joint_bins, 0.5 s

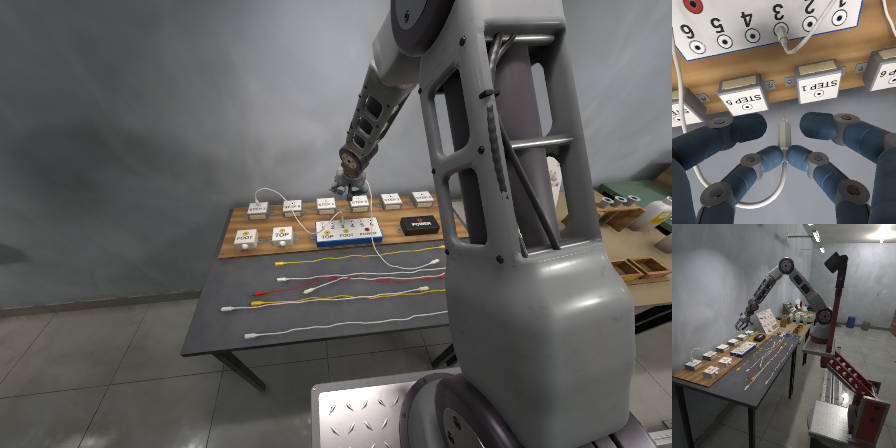R joints -8 38 107 -39 4 -36, 891 77 209, 53 2 -85, 12 99 10, 22, tips 18 -19 131, 18 19 130, -18 9 146, -18 -9 145. Torso joints 517. Base. Head -6 45. Camera 231 182 692, 71 -7 -70, -10 -100 0

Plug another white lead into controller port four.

146 135 125 37 87 139 45 128 128 128 128 128 128 128 128 128 128 128 128 128 128 128 128 128 128
